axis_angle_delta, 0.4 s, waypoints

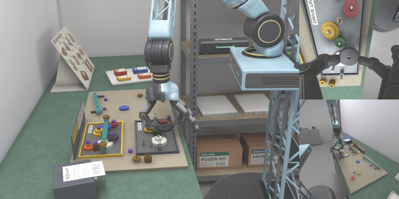R 457 340 62, -4 0 -100, -100 -9 4, 41, tips 0 -34 158, 30 109 168, 0 31 161, -30 109 168. Base. Camera 407 1512 639, 8 -92 -37, -100 -7 -3

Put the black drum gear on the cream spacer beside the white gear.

position: 0.0 0.0 -0.9; rotation: 0.57 -0.72 0.40 0.1; gripper: 2.6; thumb: 0.0 0.3 -0.1; index: 0.0 0.0 0.0; middle: 0.0 -0.4 -0.2; ring: 0.0 0.0 0.0
base: 0.0 0.0 0.0
